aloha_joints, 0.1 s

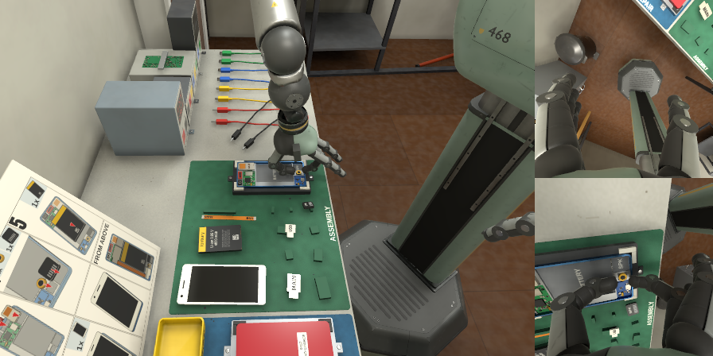R joints 94 50 -119 122 -64 -2 11, 367 -218 19, -15 10 -98, -83 53 18, 14, tips 0 -18 128, 23 94 135, 0 14 130, -23 96 135. L joints 139 49 -120 139 -73 27 -94, 367 222 255, 0 0 -100, 0 -100 0, 126, tips 0 76 145, 23 -74 147, 0 -74 147, -23 -74 147. Torso joints 749. Base. Camera 744 167 625, -38 -52 -76, -82 56 3
[2.432, 0.861, -2.101, 2.433, -1.268, 0.464, -1.645, 1.00, 0.000, 0.076, 0.145, 0.023, -0.074, 0.147, 0.000, -0.074, 0.147, -0.023, -0.074, 0.147, 1.632, 0.879, -2.072, 2.135, -1.124, -0.028, 0.197, 0.11, 0.000, -0.018, 0.128, 0.023, 0.094, 0.135, 0.000, 0.014, 0.130, -0.023, 0.096, 0.135, 0.749, 0.000, 0.000, 0.000]

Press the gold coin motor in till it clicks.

[2.432, 0.862, -2.101, 2.433, -1.268, 0.464, -1.644, 1.00, 0.000, 0.076, 0.145, 0.023, -0.074, 0.147, 0.000, -0.074, 0.147, -0.023, -0.074, 0.147, 1.640, 0.880, -2.066, 2.143, -1.132, -0.022, 0.206, 0.11, 0.000, -0.017, 0.129, 0.023, 0.099, 0.132, 0.000, 0.014, 0.130, -0.023, 0.101, 0.131, 0.749, 0.000, 0.000, 0.000]
